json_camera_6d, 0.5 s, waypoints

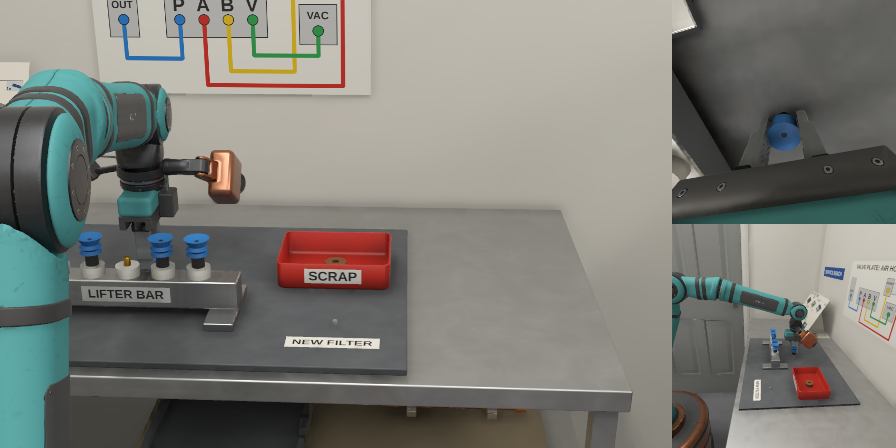R -272 56 1417, 1 93 38, 7 -38 92, 31. Camera 616, -1 -93 -38
{"arm": {"position": [-0.272, 0.056, 1.417], "rotation": [-0.997, -0.016, 0.072, 0.073, -0.379, 0.922], "gripper": 0.031}}

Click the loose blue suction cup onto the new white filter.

{"arm": {"position": [-0.273, 0.022, 1.385], "rotation": [-0.997, -0.016, 0.072, 0.073, -0.380, 0.922], "gripper": 0.022}}
